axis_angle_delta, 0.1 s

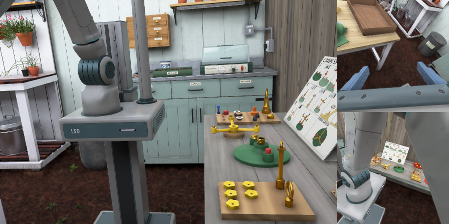R 314 -307 282, -57 -59 -57, -82 41 39, 110. Base. Camera 1066 424 365, -96 -15 -25, -14 99 -7

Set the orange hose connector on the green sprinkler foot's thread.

position: 0.0 0.1 0.1
base: 0.0 0.0 2.9
